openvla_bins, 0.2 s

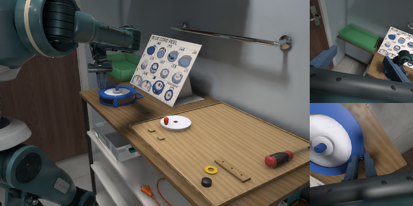R -255 -85 1275, 1 92 39, -100 3 -4, 16. L -593 -429 1172, 58 8 81, 78 25 -58, 110. Base. Camera 459, 0 -93 -38

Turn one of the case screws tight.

128 128 128 128 127 128 36 128 128 128 128 128 128 255 128 128 128
